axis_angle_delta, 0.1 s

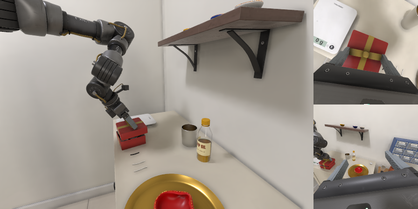R 440 -8 417, 48 87 -7, 84 -43 33, 110. L 250 540 101, 21 47 -86, 88 -48 -5, 91. Camera 652 75 365, -46 84 -30, 88 47 -5

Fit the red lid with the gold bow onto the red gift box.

right position: 0.1 -0.1 -0.1; rotation: 0.33 0.92 0.18 0.1
left position: -0.2 -0.9 -0.3; rotation: 0.94 0.33 0.00 1.8; gripper: 8.6
